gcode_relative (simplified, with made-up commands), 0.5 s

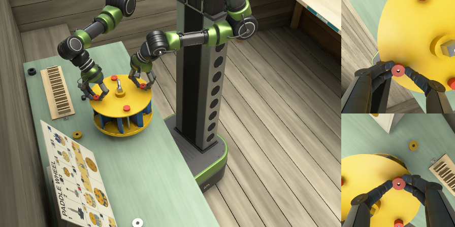R 492 24 192, 0 0 -100, 51 -86 0, 19, tips 0 -19 144, 12 17 146, -12 18 146. L 304 90 190, -1 0 -100, 59 -81 0, 19, tips 0 20 145, 12 -15 146, -12 -17 146. Base. Camera 978 1082 1230, -45 -54 -71, -77 64 -1

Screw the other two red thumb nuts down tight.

T1 G91 G1 X0.9 Y-0.9 Z0.3 A-0.1 B0.0 C-58.6 S3.3
T1 M100 (thumb) 0.0 4.2 -1.3
T1 M100 (index) 0.0 -3.3 -1.4
T1 M100 (middle) 0.0 -3.8 -0.3
T2 G91 G1 X-0.6 Y-0.9 Z-0.3 A0.3 B-0.5 C-55.1 S3.9
T2 M100 (thumb) 0.0 -2.7 -0.9
T2 M100 (index) 0.0 2.2 -0.6
T2 M100 (middle) 0.0 1.7 -0.9
